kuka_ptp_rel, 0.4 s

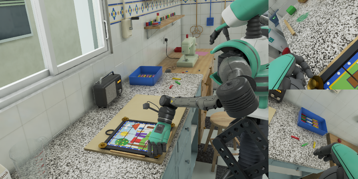R joints 94 99 -46 144 -80 91 -133, 295 -280 332, 0 -1 -100, 100 0 0, 96, tips 15 -12 123, 21 106 124, 4 106 125, -13 107 122, -28 104 102. L joints 92 121 -118 137 37 -91 125, 191 515 27, 0 0 -100, 18 -98 0, 14, tips 18 -27 106, 18 -67 108, 7 -44 69, -10 -40 61, -22 -40 55. Torso joints 319. Base. Camera -341 1153 638, 66 -67 -36, -73 -68 -8

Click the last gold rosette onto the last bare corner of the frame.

L: PTP_REL {A1 -0.20, A2 2.73, A3 5.74, A4 1.48, A5 2.17, A6 -0.25, A7 -7.07}
L: GRIP(40.4)
L: SET_thumb({thumb_x -2.7, thumb_y 16.0, thumb_z 9.0})
L: SET_index({index_x -2.3, index_y -18.2, index_z 10.0})
L: SET_middle({middle_x -1.0, middle_y 0.2, middle_z 2.4})
L: SET_ring({ring_x 0.1, ring_y 0.2, ring_z 1.9})
L: SET_little({little_x -0.4, little_y 0.0, little_z 1.0})
